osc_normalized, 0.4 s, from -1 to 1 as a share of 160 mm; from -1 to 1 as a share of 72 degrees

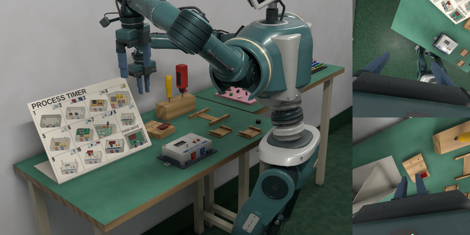R 604 -107 184, -1 0 -100, -40 -92 0, 22. L 321 345 438, 0 0 -100, 0 -100 0, 110. Base. Camera -424 1418 818, 46 -80 -38, -87 -48 -4

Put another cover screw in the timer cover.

[0.002, -0.003, -0.556, 0.001, -0.002, 0.078, 0.60, 0.000, 0.000, 0.000, 0.000, 0.000, 0.000, -1.00, 0.000, 0.000, 0.000]
